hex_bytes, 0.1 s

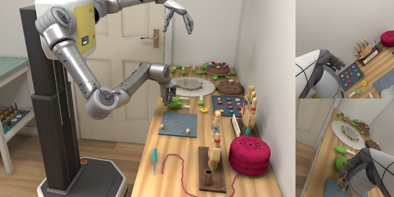R 99 649 1323, 1 100 0, 50 0 86, 11, tips 16 37 134, 26 64 135, 7 64 134, -11 44 65. L 141 292 1378, 0 100 0, -98 0 22, 104, tips 9 10 133, 25 -112 135, 6 -113 135, -11 -113 131. Base. Camera 731, 0 43 90, 100 0 0

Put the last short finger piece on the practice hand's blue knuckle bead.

73C7477798007FC89BFFF8008137F67FA7E97FB8008008008008067F4800800800800800800000800800800800800800800800800800800800800800800
